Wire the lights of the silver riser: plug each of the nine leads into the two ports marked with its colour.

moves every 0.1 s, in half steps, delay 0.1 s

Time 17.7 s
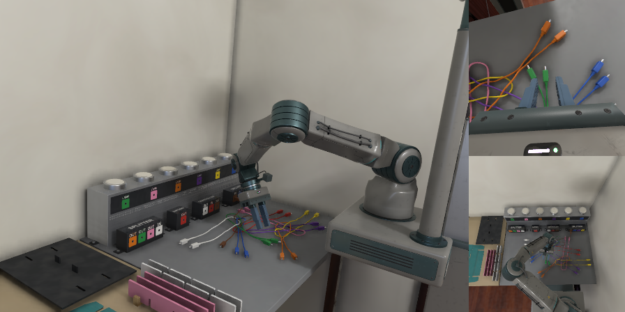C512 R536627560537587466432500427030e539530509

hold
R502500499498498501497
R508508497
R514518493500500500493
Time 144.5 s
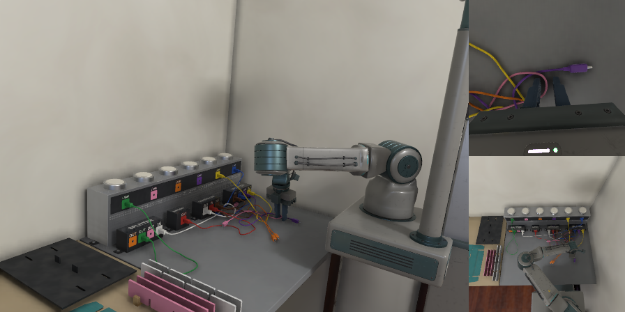C512 R558641617513598515574500433021e531559526

hold
hold
hold
R500498500
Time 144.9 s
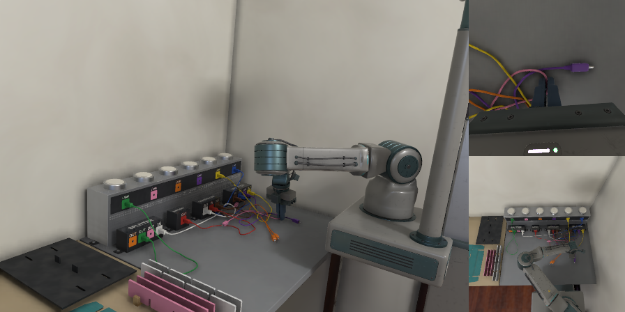C512 R558641617513598515574500433003e531559526

R500492500
R499480498
R498458494
R498438489e503464483
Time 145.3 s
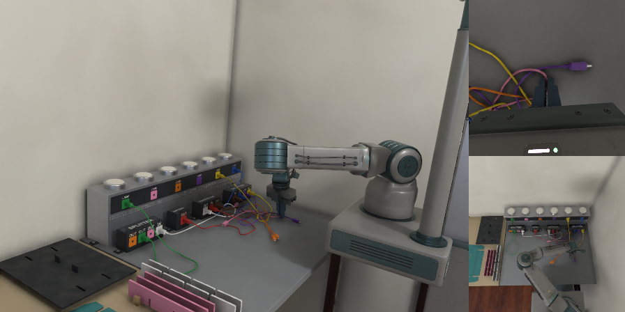C512 R558638617513598515574500433003e531558525

R496422483e506460474
R495416482499498498500e508456473
R495412479e511448473
R494410480e511450471
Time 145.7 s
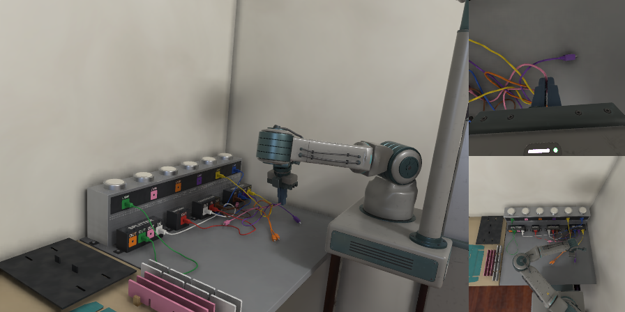C512 R557621613513598515575500434003e532549520

R494412477e514454471
R494414477e516454470
R491420470e519458463
R489428459498498501500e521464457
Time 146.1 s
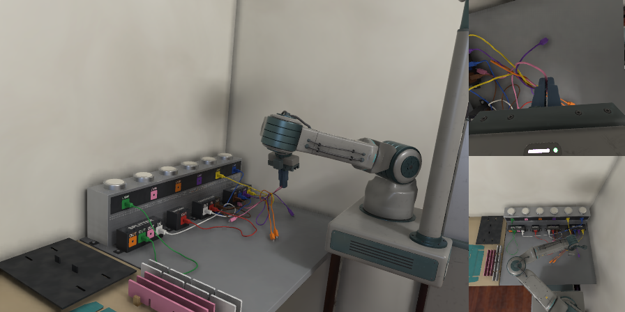C512 R556603608513598515575500434003e535539514

R486436451e523474445
R485442445
R484446441
R484446441
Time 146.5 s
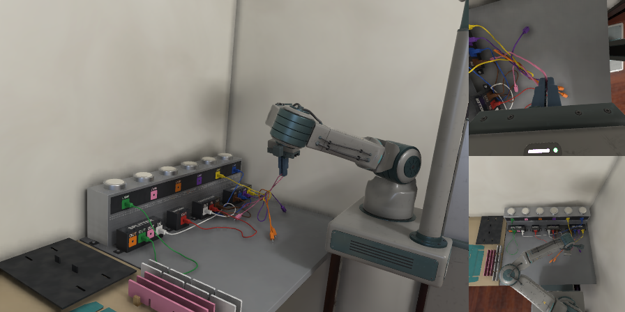C512 R553589598513598515576500434003e540532503

R484444441e532488444
R484444441499500498500
R484448441
R485454442
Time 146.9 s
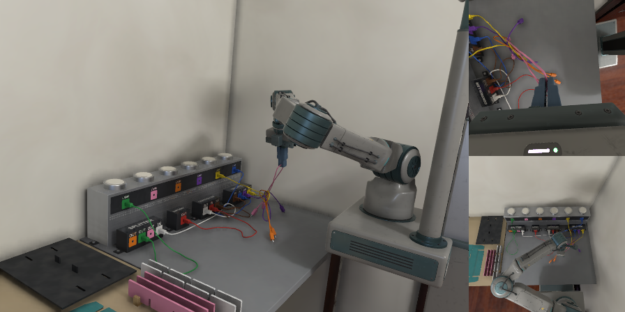C512 R549578585513598515575500434003e548529491

R485464445
R486472447e528504459
R488480450
R489484455
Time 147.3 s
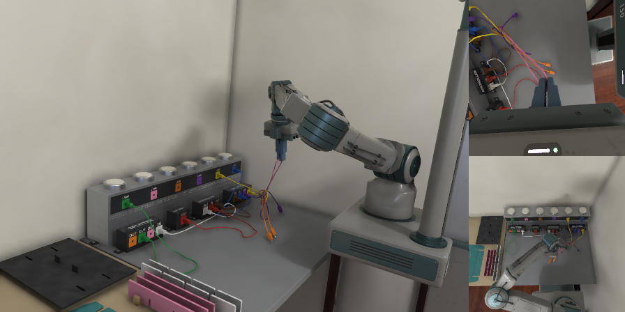C512 R546571574513598515575500434003e554528481

R491490465
R493494478
R496496491
hold
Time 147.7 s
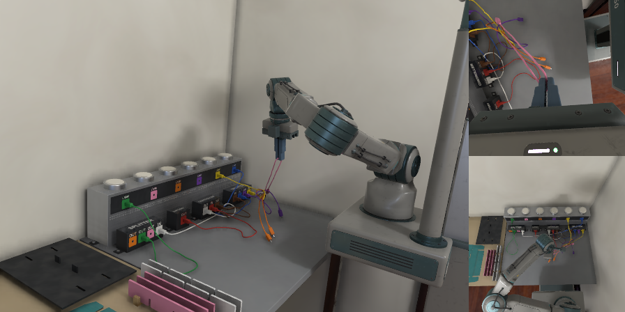C512 R544569567513598515575500434003e559529476

hold
hold
hold
R501500497
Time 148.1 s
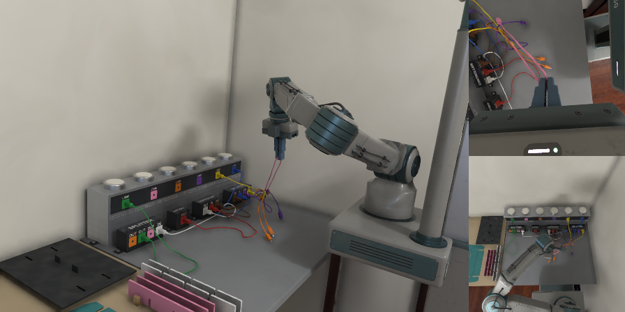C512 R544569567513598515575500434003e559529476

R500500493
R498498489
R497498488
R497498488
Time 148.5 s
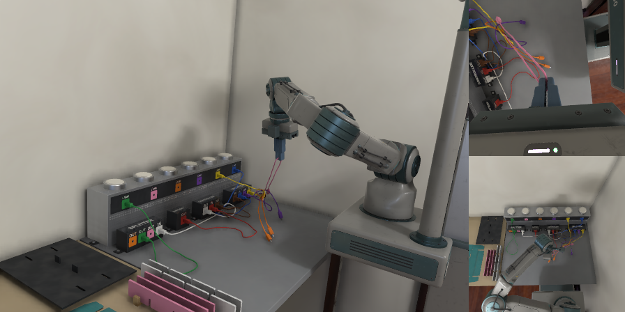C512 R544569566513598515575500434003e559529475

R497498488
R497498488
R497498488
R498498487
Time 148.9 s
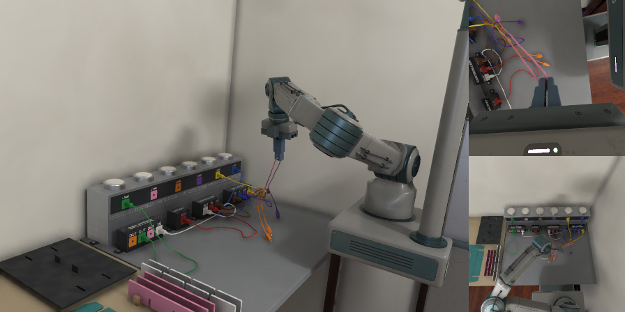C512 R543569564513598515575500434003e561530473

R498498487e503510493
R497498488e503508493
R497498488
R497498488
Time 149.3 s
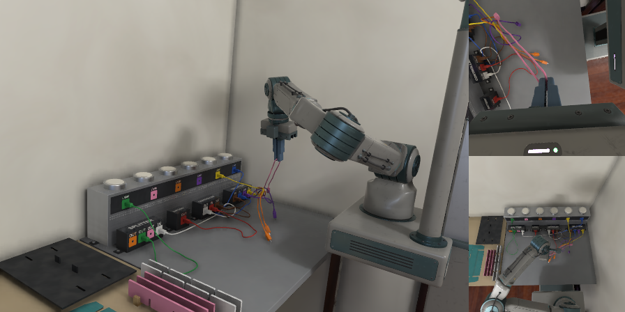C512 R542568561513598515575500434003e562531472

R498498487
R497498488
R497496488
R497496488
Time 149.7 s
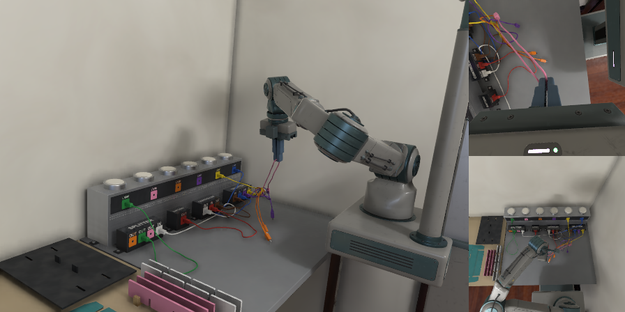C512 R541568559513598515575500434003e563531470

R498498487
R498498487
R497498488
R497498488
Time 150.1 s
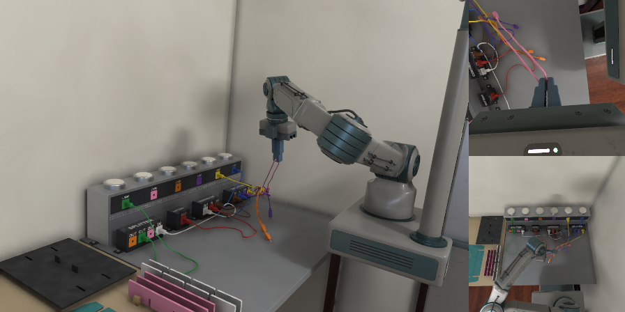C512 R541568556513598515575500434003e565532469

R497498488
R497496488
R497496488
R498498487
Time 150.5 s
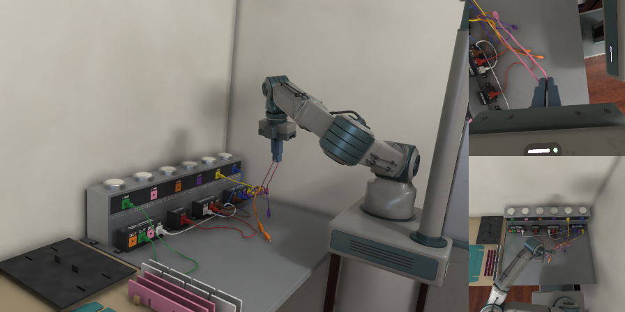C512 R540568554513598515575500434003e566532467

R497498485
R497496485
R497496488
R497496488
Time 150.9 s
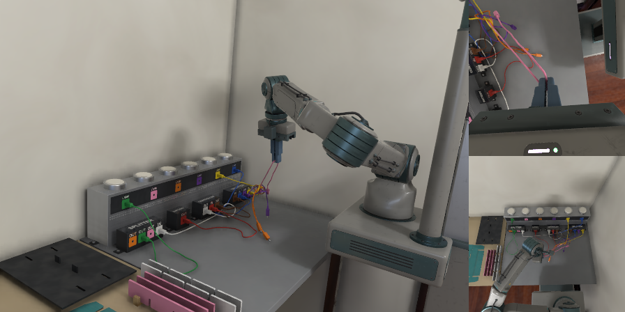C512 R539567552513598516575500434003e567533466

R497496485497500499500
R496496483
R497498485e513490494
R498496487e514486493
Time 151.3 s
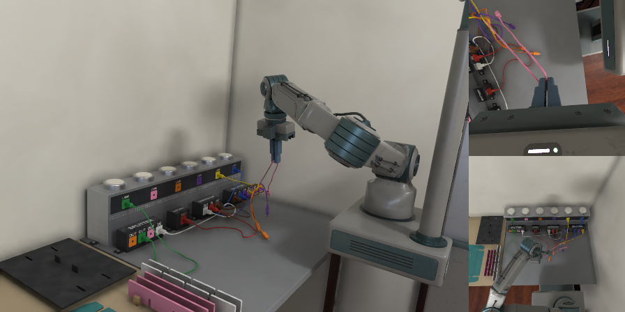C512 R538567549513598515575500434003e568533465

R498496487e514488493
R497496485e513490494
R497498485e513490494
R497496485e513488494
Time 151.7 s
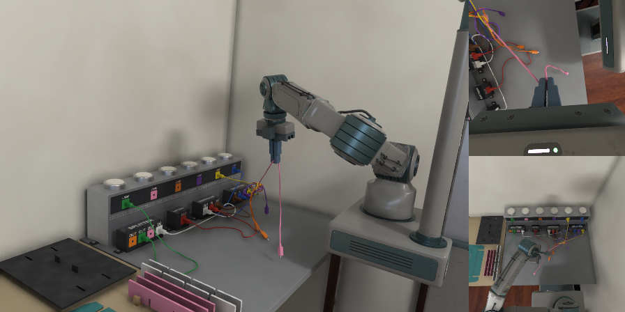C512 R538567547513598515575500434003e571531464

R497496485
R496496483
R496496483
R496496483
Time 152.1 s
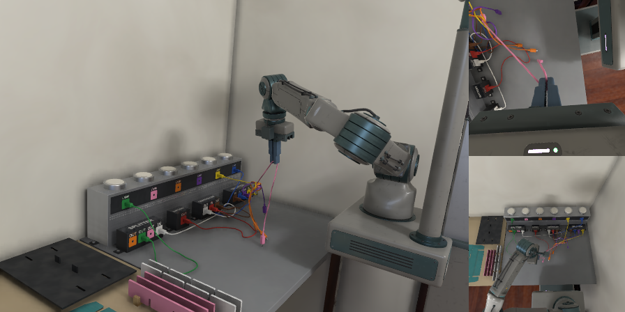C512 R537567545513598515575500434003e573530463

R496496483
R498496482
R498496482e513490494
R498496482e514486495
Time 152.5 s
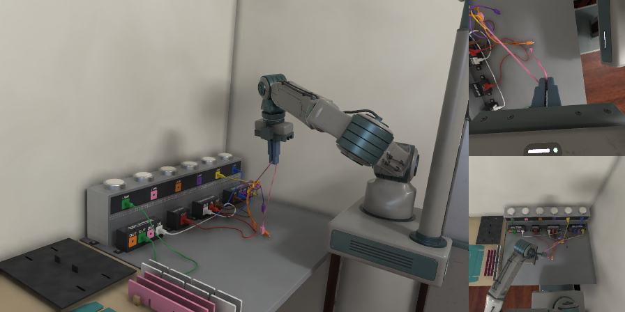C512 R536567543513598515575500434003e574531462

R499496484e512488497
Re508492497
hold
R500496493
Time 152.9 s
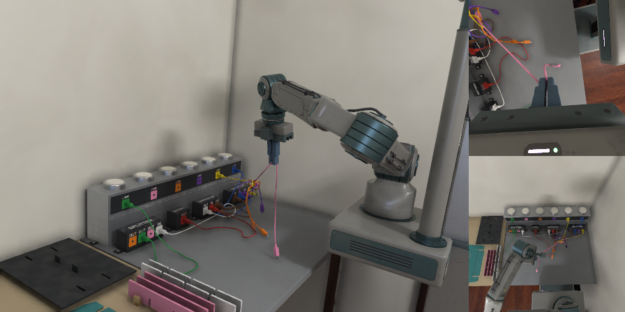C512 R536567541513598516575500434003e576529461

hold
hold
hold
hold
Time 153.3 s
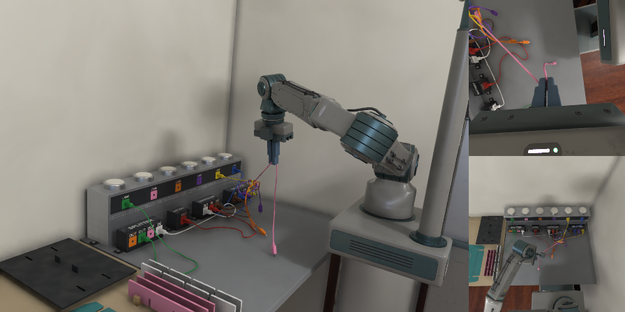C512 R536567541513598515575500434003e576529461

hold
hold
hold
hold
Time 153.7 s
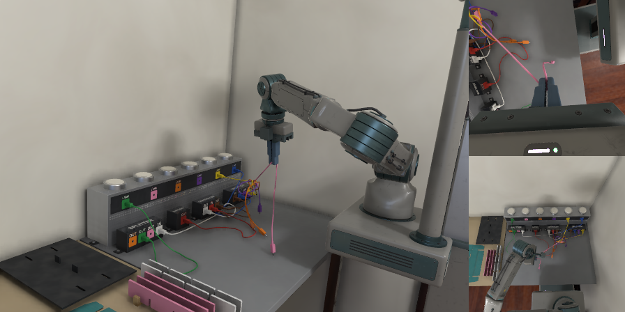C512 R536567541513598515575500434003e576529461

hold
hold
hold
hold
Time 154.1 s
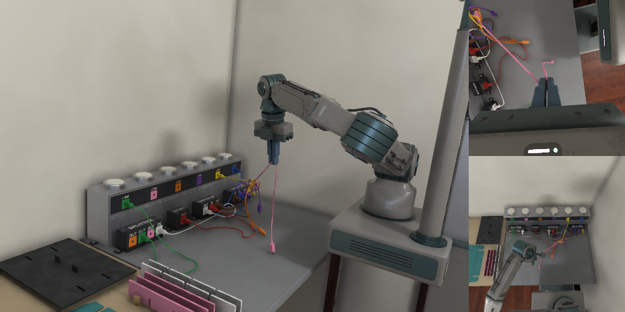C512 R536567541513598515575500434003e576529461

hold
hold
hold
hold
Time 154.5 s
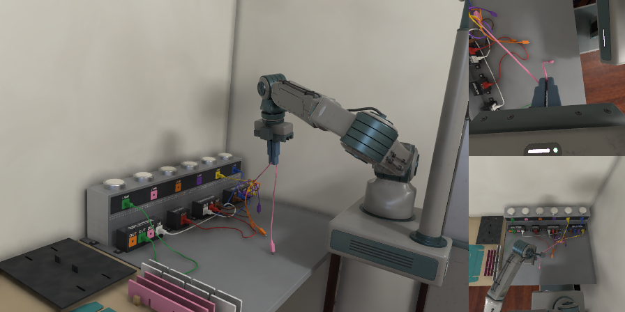C512 R536567541513598515575500434003e576529461

hold
hold
R500498500
R498498504
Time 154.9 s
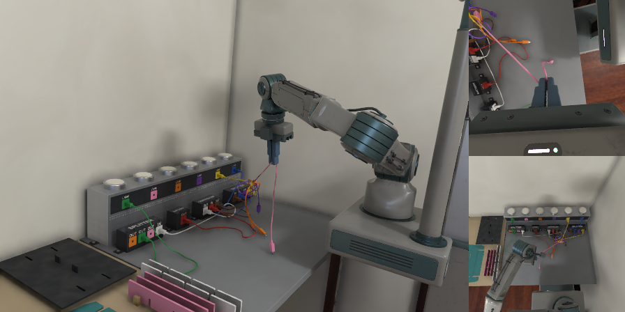C512 R536567541513598515575500434003e576529461

R489490512500494500500
R480478521503488498500
R469458529507484496500
R461444531508478494500
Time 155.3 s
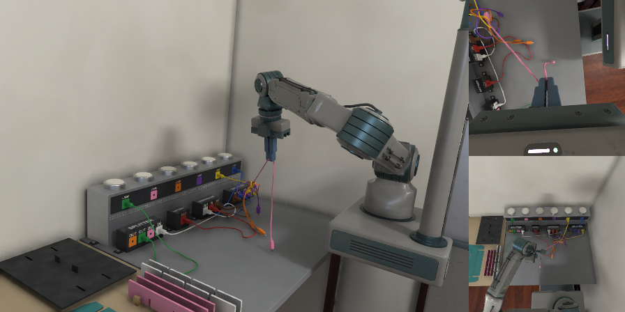C512 R533564544514598517579500438002e574527463

R458436534508476494500
R457436536510476493500e473474535
R455438540511476495500
R453440541509476496500
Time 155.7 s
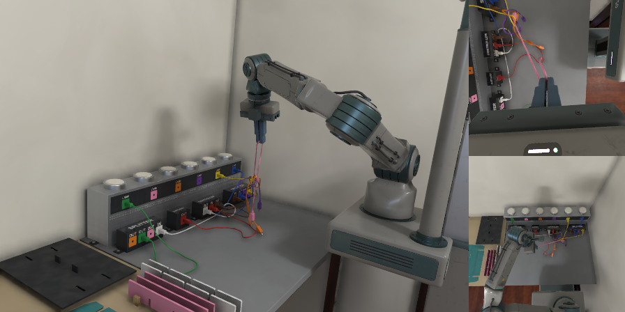C512 R524551552515595526588500452002e569521470

R455440540509476496500
R456440542511476498500
R453444544511476498500
R453446549511478498500e474478547
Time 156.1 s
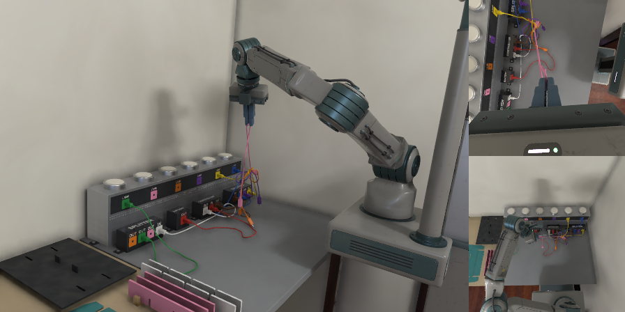C512 R515539561513593536594500467002e564515478

R454448550511478498500e474482547
R455448552510476500500e476482547
R455450555510476500500e479480548
R454454557512476499500
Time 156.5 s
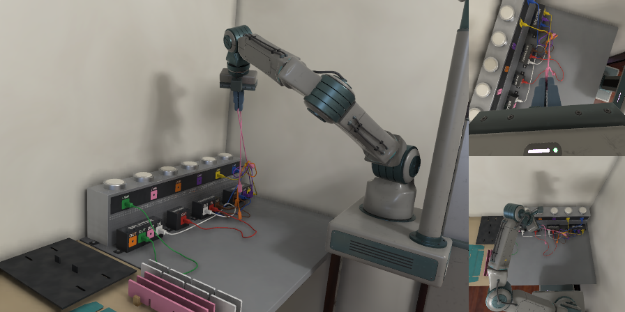C512 R505529572508590544598500483002e558511488

R453456559512476499500
R455458559511476502500
R458458562511476502500
R456462564513476501500
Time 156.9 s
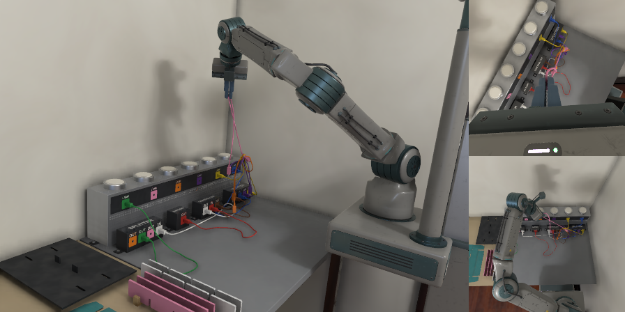C512 R496521585501586551600500499002e554507498

R456464564514476503500e483492550
R458468562512476504500
R467472551509480503500
R477478537507484503500
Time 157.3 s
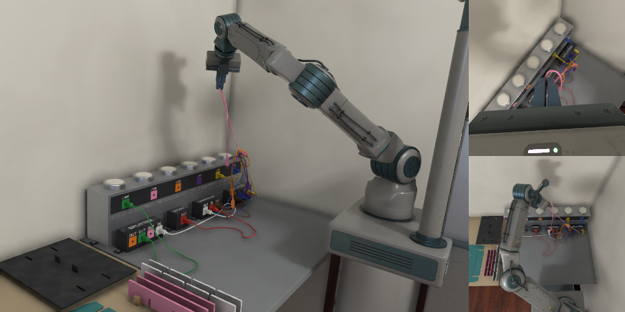C512 R487515598491581558599500515002e551505509

R486486519
hold
hold
hold
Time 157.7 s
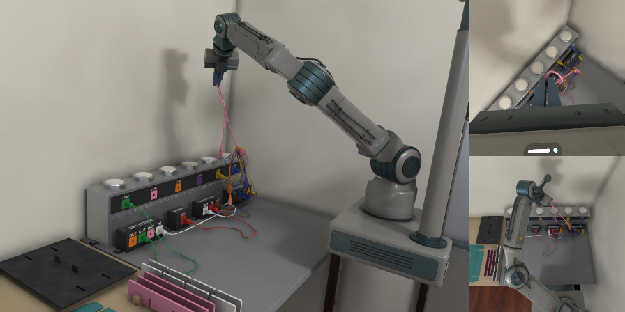C512 R485514602488580559598500520002e550504513

hold
hold
hold
hold
